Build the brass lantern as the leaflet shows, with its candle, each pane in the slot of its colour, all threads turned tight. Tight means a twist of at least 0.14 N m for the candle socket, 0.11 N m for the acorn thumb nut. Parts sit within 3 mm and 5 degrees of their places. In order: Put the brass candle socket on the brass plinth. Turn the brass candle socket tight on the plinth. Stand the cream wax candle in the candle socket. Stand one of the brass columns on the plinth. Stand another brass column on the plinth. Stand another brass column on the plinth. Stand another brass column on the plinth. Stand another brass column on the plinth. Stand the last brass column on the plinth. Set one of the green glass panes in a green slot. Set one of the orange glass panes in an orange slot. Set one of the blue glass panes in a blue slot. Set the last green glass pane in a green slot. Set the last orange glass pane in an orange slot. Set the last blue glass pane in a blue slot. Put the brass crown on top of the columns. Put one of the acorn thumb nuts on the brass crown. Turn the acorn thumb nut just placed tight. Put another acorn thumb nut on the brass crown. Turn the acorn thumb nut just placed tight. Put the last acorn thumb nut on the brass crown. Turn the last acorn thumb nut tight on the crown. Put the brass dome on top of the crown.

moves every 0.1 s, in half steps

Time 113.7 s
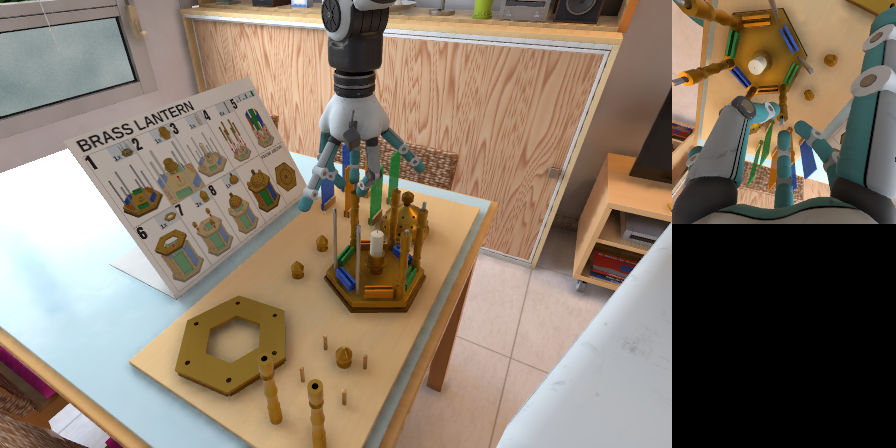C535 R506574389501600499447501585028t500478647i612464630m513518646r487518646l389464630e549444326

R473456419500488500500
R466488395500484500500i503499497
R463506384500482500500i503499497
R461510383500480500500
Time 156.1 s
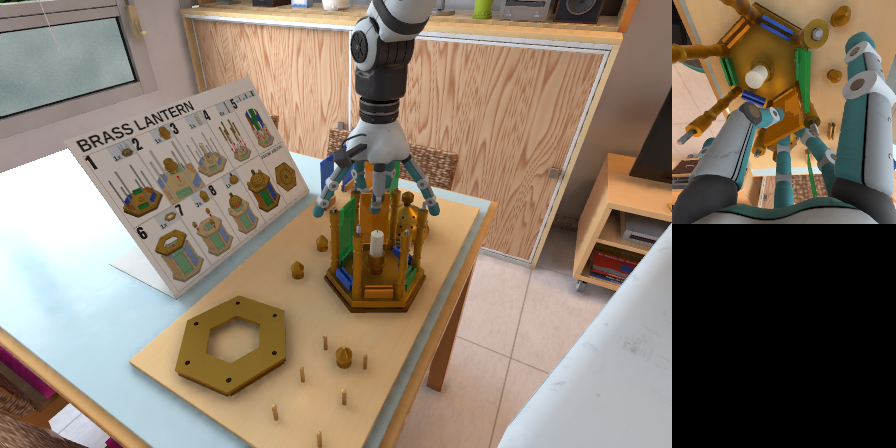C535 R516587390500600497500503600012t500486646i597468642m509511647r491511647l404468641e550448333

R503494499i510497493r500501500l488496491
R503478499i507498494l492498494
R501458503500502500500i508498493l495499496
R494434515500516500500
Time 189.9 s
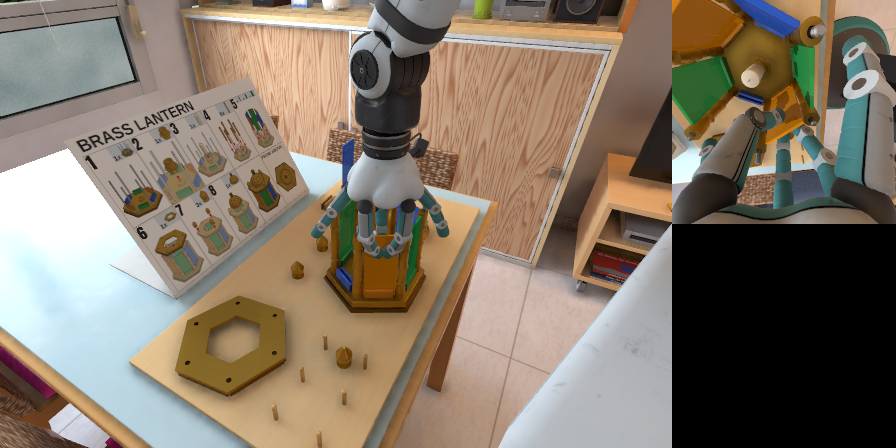C535 R516586360503600498497498400006t500489648i594469643m507508648r493509648l401468641e551439317

Rt500494499i507498496m503505499r497504499l495498496
Rt500496499i511497493r498504499l491497493
Ri511496492m501503499r499503499l489497491
R502496501i510497492r500501500l491497492
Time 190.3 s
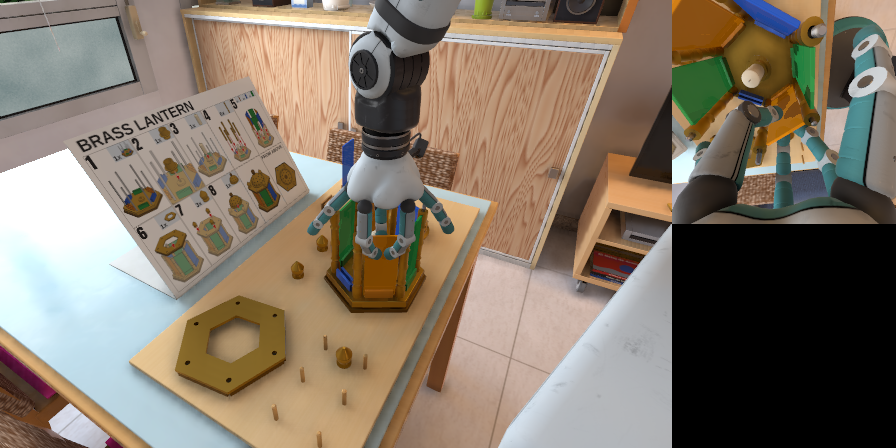C535 R516586360503600498497498400015t500484647i603466637m510512647r490512647l394465635e551439317

R502482501i508498494l494498495
R502464501l496499497
R502432501i504499497
R500410509500504500500l499500499
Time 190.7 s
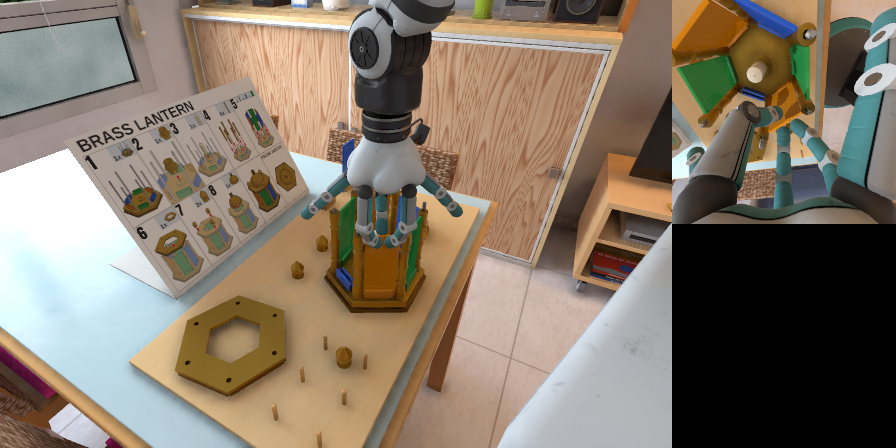C535 R516578360503600498497498400015t500484647i612464630m510513647r490512647l388463630e555436313

R496414541500522500500m499500500
R493436576500540500500
R491472604502556501500
R491500616503566499500l498499498
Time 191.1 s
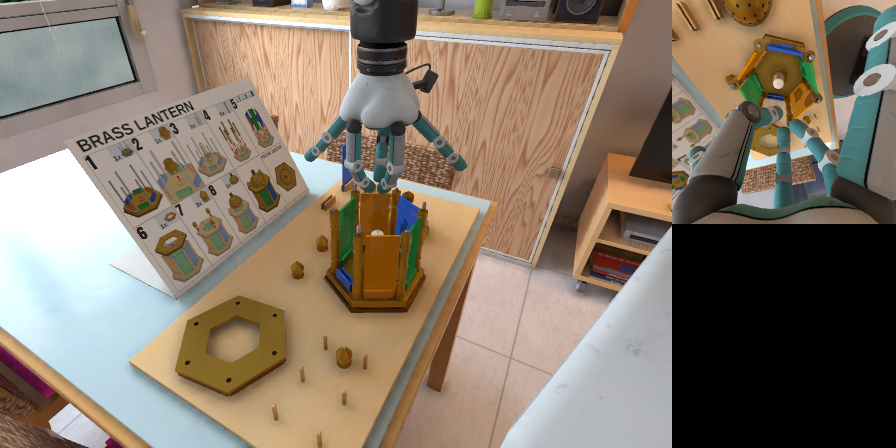C535 R514565374502600498471499404015t500484647i613464629m509513647r490512647l389464631e558435313

R492514619501572498500
R489516620503576499500
R490516618504580500500l499500499
R492514619504582500500
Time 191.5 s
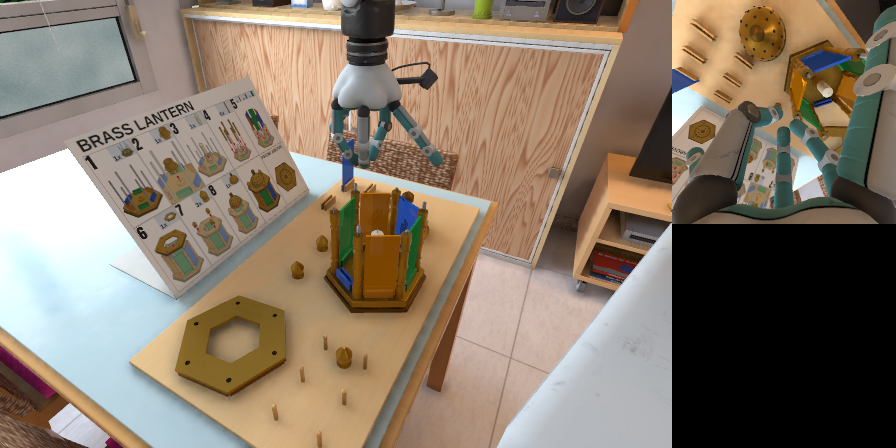C535 R512568400502600498424500435015t500484647i613464629m509513647r490512647l387463629e552445330

R492514619504582500500
R490516618504580502500
R490516618504580502500
R491514616502578501500
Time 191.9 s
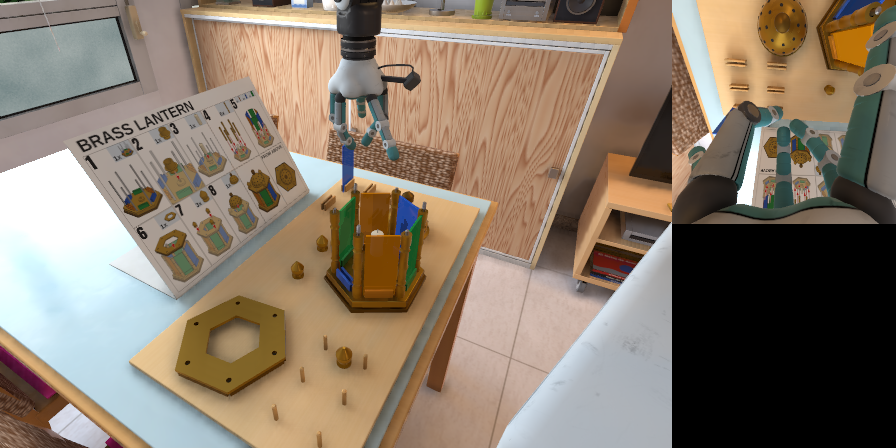C535 R509572426501600499401501490015t500484647i613464629m509513647r490512647l389464631e548459346

R491512612502570501500l498499498
R491512604504562500500
R493516592504552500500
R493518576504540502500
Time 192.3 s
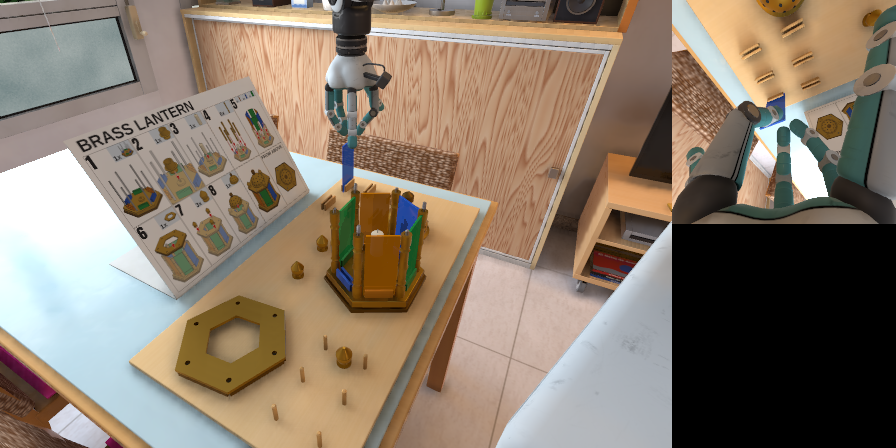C535 R507575449501600499407501536015t500484647i613464629m509513647r490512647l387463629e545480360

R493520562502532501500
R498526538502520501500
R501532514
R502520501
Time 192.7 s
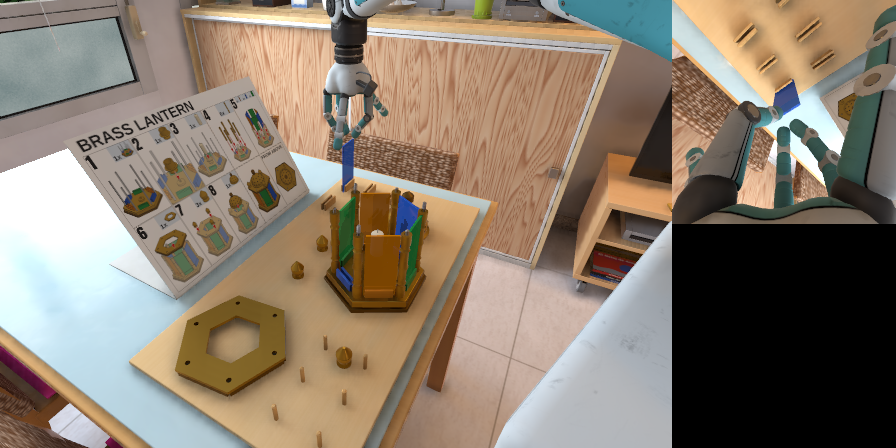C535 R506581458500600499414501550015t500484647i613464629m509513647r490512647l387463629e544496366

hold
hold
hold
hold
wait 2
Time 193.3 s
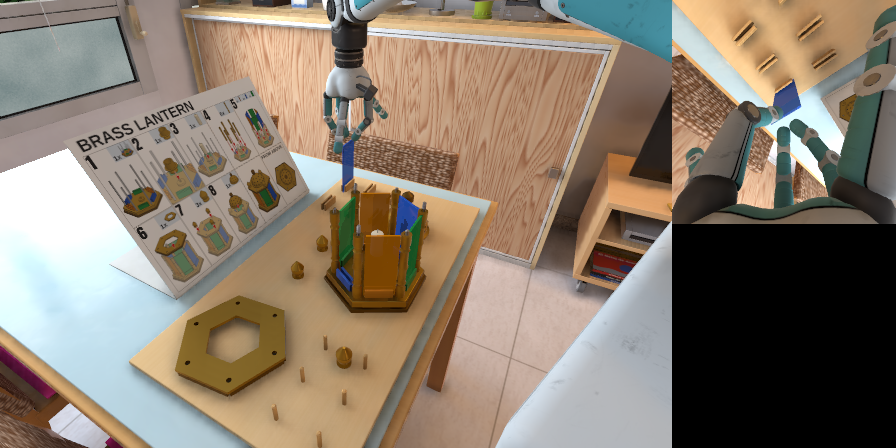C535 R506582458500600500413500550015t500484647i613464629m509513647r490512647l387463629e544496366

R500496496
hold
hold
hold
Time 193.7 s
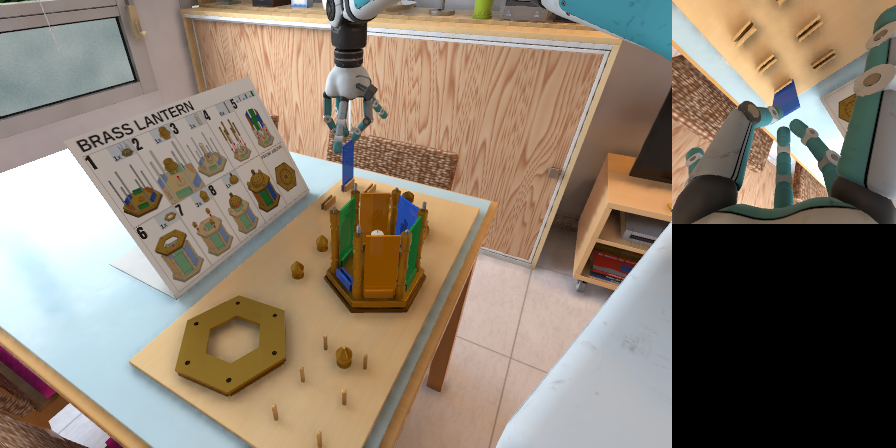C535 R506582457500600500413500550015t500484647i613464629m509513647r490512647l387463629e544495366

R501512498
R499526497
R500538496
R501540498t500502500m499498500r502499500
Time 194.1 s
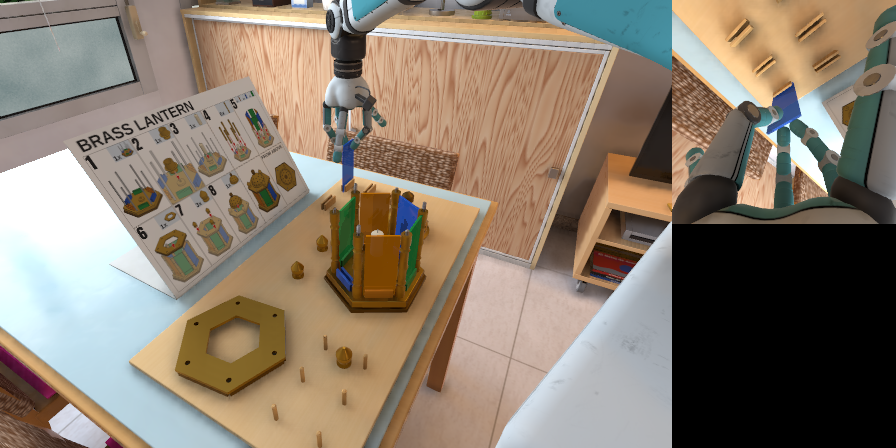C535 R506588457500600500413500550015t500484647i613464629m509513647r490512647l387463629e544498366

R501530498t500505500m497495500r504496500
R501514498t500505500
R501502498t500506500m496495500r503495500
Rt500505500m495494501r504495500
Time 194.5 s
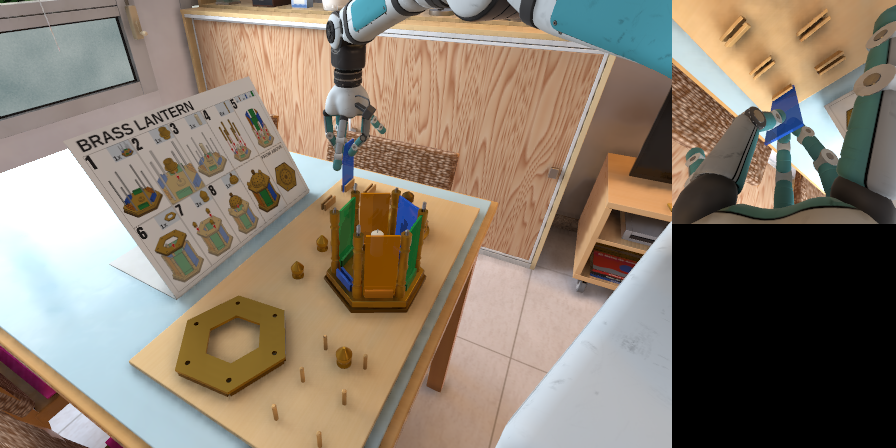C535 R506592457500600500413500550005t500490647i613464629m507508648r493509648l387463629e544500367

Rm495494501r505494502
Rt500503498m497496497r504495499l501500500
Rt500506495i496501503m495494493r505495493l503501503
Rt500507495i494502505r505495492l506502505
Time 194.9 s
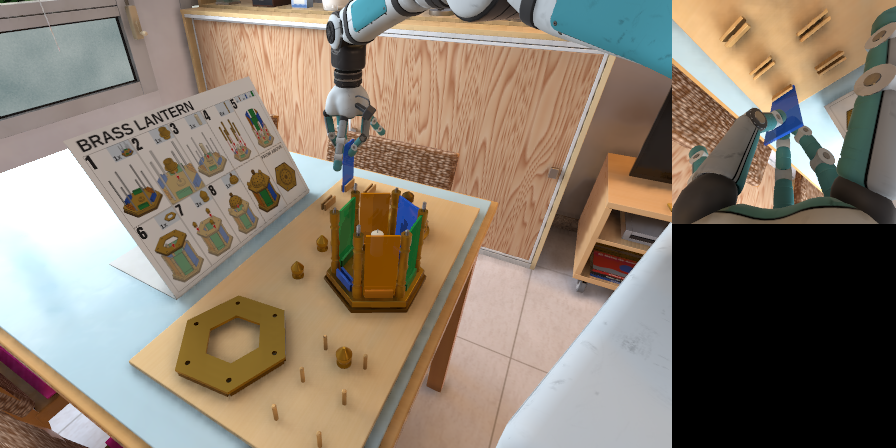C535 R506592457500600500413500550002t500491647i612464630m506507649r494507650l390464631e544500367

Ri494502505l506502505
Rt500505498i494502505r504496496l505502504
Ri494502505l506502505
Ri494502504l506502504
